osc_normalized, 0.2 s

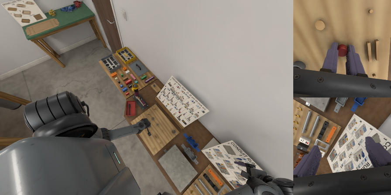R 510 -392 389, 0 0 -100, 74 67 0, 94. L 264 159 16, 0 0 -100, -92 40 0, 21. Base. Camera 195 48 1054, 24 33 -91, 81 -59 0

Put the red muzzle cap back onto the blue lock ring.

[0.000, 0.000, 0.000, 0.000, 0.000, 0.000, -1.00, 0.000, -0.001, -0.003, 0.000, 0.000, 0.000, 0.76, 0.000, 0.000, 0.000]
